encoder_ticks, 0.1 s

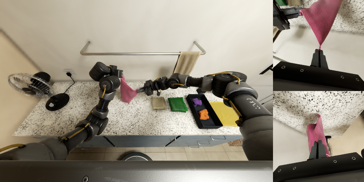R joints 77 27 -107 84 -15 11 61, 604 -20 476, 18 79 -59, -98 13 -13, 3. L joints 36 -4 -24 112 64 -100 -47, 631 111 628, 70 -34 -63, 32 94 -14, 3. Torso joints 936. Base. Head 0 50. Camera 127 0 1040, 64 0 -77, 0 -100 0
2924,2356,828,3001,1874,2171,2744,3,2456,1999,1770,3319,2780,908,1510,3,936,0,0,2048,2049,2617

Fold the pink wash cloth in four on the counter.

2956,2363,818,3035,1839,2133,2756,2,2452,2022,1739,3329,2803,915,1623,2,935,0,0,2048,2050,2617
